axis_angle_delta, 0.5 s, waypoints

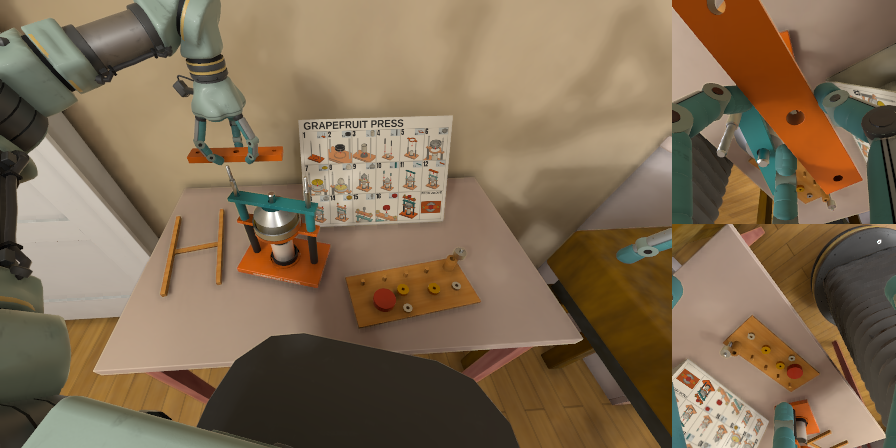R 333 -370 340, 0 0 -100, -64 77 0, 142, tips 0 -82 147, 71 41 147, -71 41 147. L 543 323 288, 1 1 -100, 97 25 1, 51, tips 0 33 152, 29 -16 146, -31 -16 146. Base. Camera 104 16 599, 67 14 -73, 20 -98 0

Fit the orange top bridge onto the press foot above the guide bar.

right position: 0.0 -0.1 0.0; rotation: -0.74 -0.40 -0.55 0.1
left position: -5.6 -8.9 4.6; rotation: 0.02 0.02 -1.00 16.2; gripper: 3.6; thumb: 0.0 -0.8 -0.2; index: -0.2 0.7 -0.2; middle: 0.0 0.4 0.0
base: -0.1 0.1 0.0
